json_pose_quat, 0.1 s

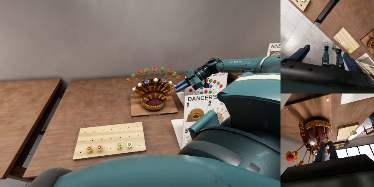R 365 -495 184, 37 66 -65, -88 48 -1, 14. L 450 201 484, 0 0 -100, 0 -100 0, 110. Base. Head -36 46. Camera 95 -47 638, 57 -41 -72, -58 -81 0
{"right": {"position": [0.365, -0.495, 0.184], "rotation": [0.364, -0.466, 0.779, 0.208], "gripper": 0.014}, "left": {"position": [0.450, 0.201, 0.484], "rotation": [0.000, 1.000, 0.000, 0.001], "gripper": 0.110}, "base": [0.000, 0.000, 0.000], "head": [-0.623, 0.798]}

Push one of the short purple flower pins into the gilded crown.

{"right": {"position": [0.367, -0.504, 0.176], "rotation": [0.366, -0.452, 0.786, 0.209], "gripper": 0.000}, "head": [-0.620, 0.796]}
